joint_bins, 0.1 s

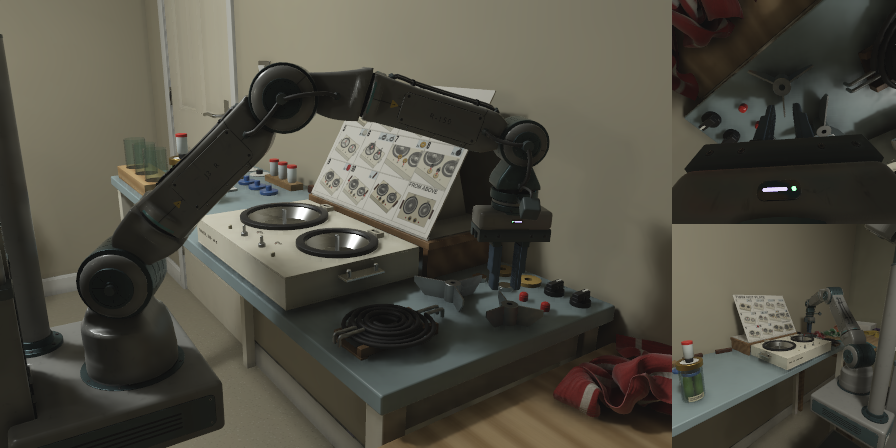R joints 28 38 -4 68 3 74 -94, 582 -313 57, -1 0 -100, -88 47 1, 24. Torso joints 379. Base. Camera -83 -899 412, 49 82 -29, 86 -51 0

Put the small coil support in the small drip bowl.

128 129 128 129 128 127 128 56 128 128 128 128
